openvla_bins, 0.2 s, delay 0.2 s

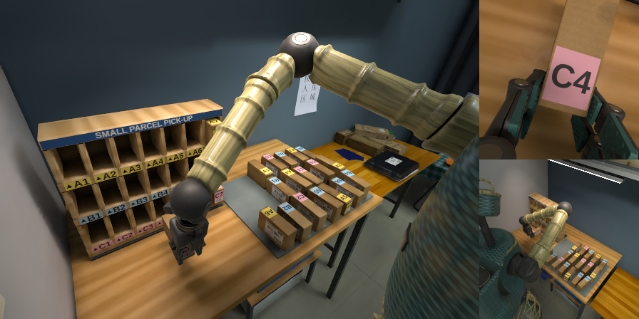R -146 249 647, -19 71 68, 82 -26 51, 43. Base. Camera 649, 4 -86 -51

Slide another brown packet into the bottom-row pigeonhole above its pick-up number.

117 120 141 130 129 128 93 128 128 128
